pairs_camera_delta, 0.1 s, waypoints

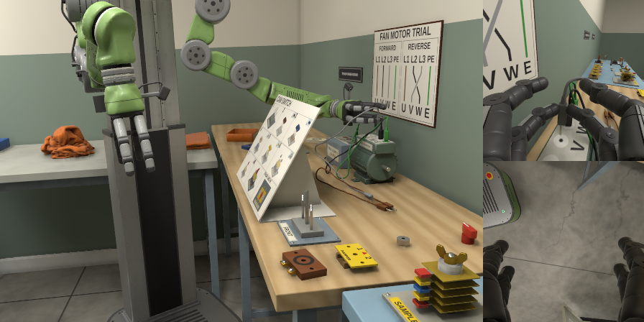R -209 0 802, 13 97 20, 36 14 -92, 126, tips 18 -74 147, 18 74 147, -18 74 147, -18 -74 147. L 408 -143 1248, 47 20 -86, -88 15 -45, 36, tips 18 26 146, 18 -26 147, -18 -12 146, -18 11 145. Base. Camera 381, -4 -97 -24

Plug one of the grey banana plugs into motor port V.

R: position x=-1 y=+0 z=+0 rotation rx=+0.0 ry=+0.0 rz=-0.1 ring ring_x=+0 ring_y=+0 ring_z=+0 | L: position x=+0 y=+0 z=+2 rotation rx=-0.5 ry=-0.3 rz=+1.4 grip=+1 thumb thumb_x=+0 thumb_y=+0 thumb_z=+0 index index_x=+0 index_y=+0 index_z=+0 middle middle_x=+0 middle_y=+16 middle_z=-7 ring ring_x=+0 ring_y=-16 ring_z=-8 | base forward=+0 left=+0 turn_left=+0.0
